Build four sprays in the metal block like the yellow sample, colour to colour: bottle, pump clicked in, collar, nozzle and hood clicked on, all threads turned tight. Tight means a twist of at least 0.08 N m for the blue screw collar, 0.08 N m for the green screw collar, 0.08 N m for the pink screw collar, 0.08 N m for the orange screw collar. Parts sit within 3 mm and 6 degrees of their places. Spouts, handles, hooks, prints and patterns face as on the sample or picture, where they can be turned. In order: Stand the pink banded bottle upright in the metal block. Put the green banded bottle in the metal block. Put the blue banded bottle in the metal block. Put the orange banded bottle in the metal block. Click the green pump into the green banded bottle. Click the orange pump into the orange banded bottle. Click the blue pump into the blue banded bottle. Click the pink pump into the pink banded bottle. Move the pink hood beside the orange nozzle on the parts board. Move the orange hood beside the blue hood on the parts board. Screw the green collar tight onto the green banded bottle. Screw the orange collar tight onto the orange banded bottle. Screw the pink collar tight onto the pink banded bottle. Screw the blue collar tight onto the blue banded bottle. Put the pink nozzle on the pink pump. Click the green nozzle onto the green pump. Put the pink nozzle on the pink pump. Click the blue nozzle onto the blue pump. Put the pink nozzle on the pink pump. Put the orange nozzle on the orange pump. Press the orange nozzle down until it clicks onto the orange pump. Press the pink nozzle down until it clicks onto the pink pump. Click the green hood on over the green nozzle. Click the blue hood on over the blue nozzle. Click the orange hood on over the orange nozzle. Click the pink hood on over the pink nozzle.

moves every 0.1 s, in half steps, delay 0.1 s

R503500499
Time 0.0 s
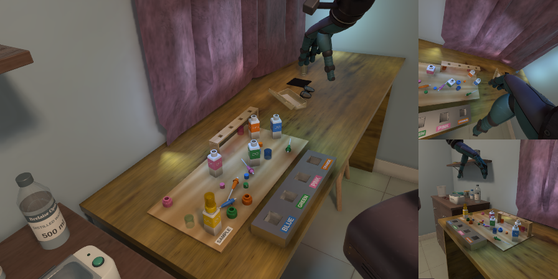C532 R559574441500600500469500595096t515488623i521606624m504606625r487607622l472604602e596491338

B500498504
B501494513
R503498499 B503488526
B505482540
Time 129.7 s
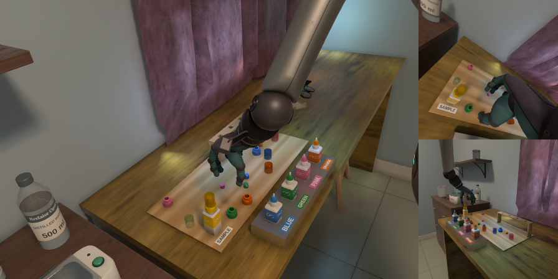C532 R500625403500600500430500572049t515516624i524579626m506582625r490541566l479539560e563497411

R503602499t500502500i500495500m500495500e446592528
R504574500t500498500i500499500e463568518
R504542500t500504499i500496499m500499499r500500499l500500499
Rt500503500i500499500m500498500r499500500l501500500
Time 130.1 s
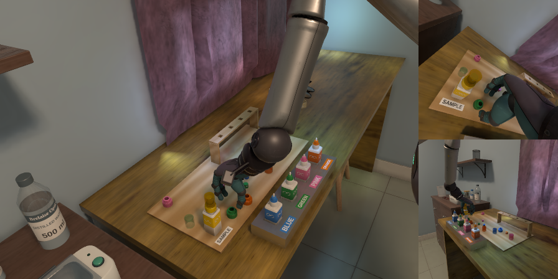C532 R500642403500600500430500572041t515518624i524574626m506575626r490541566l479539560e553513416

R502504501i500498500m500498500
Rt500499500i500501500m500501500r500500501l500500501
Rt500500501m501500500
Rt501500500
Rt500501500m500499500
hold
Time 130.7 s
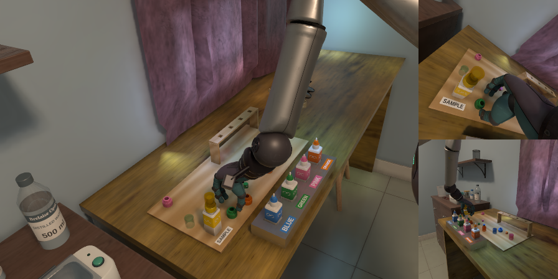C532 R500643403500600500430500572037t515521624i524573625m506573625r490541566l479539560e552515417

R502500501l500500499
R502502501
R501512503500502500500
R503522503
R503534503
R502538501
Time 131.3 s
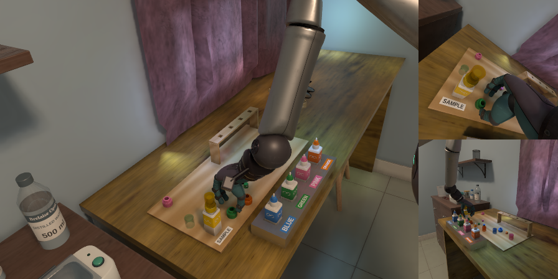C532 R500645403500600500431500572037t515521624i524573625m506573625r490541566l478539559e551517417

R502534501
R502522501
R504512501t500505500i500496500m500495500
hold
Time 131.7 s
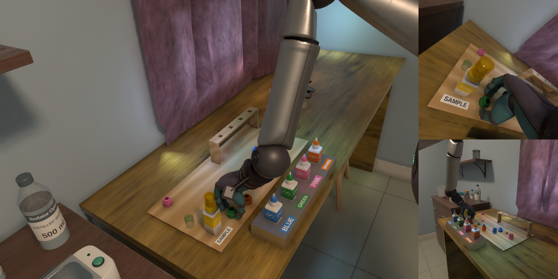C532 R500651404500600500431500572037t515521624i524573625m506573625r490541566l478539559e548522417

R502500501500502500500i500496500m500495500
Rt500504500i500496500m500495500
Rt500504500i500496500m500495500
Rt500504500i500496500m500495500
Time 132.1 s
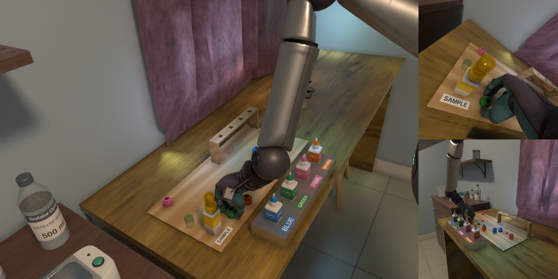C532 R500652404500600500431500573027t515526624i524568625m506567625r490541566l478539559e548523417

Rt500499500i500496500m501500500
Ri500496500
Ri500495500m500501500
Rt500507499i499499500m499496499r500500499
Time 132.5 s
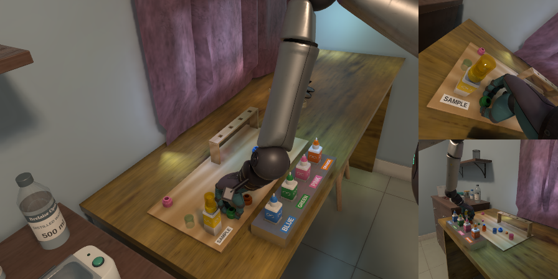C532 R500652404500600500431500573024t515526625i524564625m507565626r490541566l478539559e548522417

Rt501512497i499499499m499494498r500500497l501501498
R506492500500498500500t501510498i499501499m500496499
R514482503500494500500t501507498i500498499r500500497l501501497
R538454508499482502500t501507499i499496499m500496499r500500497
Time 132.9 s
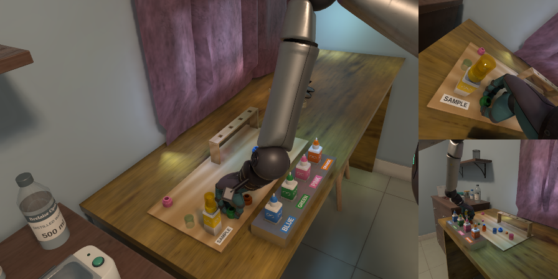C532 R500652404501600500431500573021t515529624i524564625m506564625r490541564l479540558e548522417

R566426513499466502500t501508498i499495499m500495498l500500498e574420531
R603396522499446502500m500494498r500500497l500500498e619388543
R630380526500434500500t501510498r500500497l500500498e663370545
R642382526500428500500t500511498i500495499l500501498
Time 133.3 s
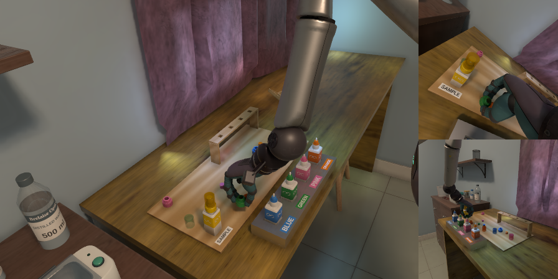C532 R509641406500600500420500560021t515528624i523564625m506564625r490541561l479540555e559511422

R641398524500428500500t501513497m500494498r500501497l500501498
R617436519499440497500i499494498l500501498
R589472514499454497500m499493497l500501498
R552494510499472497500r499501498
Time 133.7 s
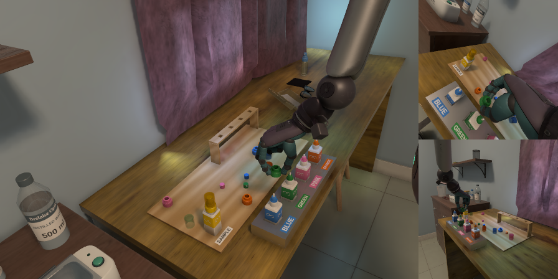C532 R532623410499600500403499523020t515529624i524564625m507564626r490541558l479541553e591492427

R526502506
hold
hold
hold
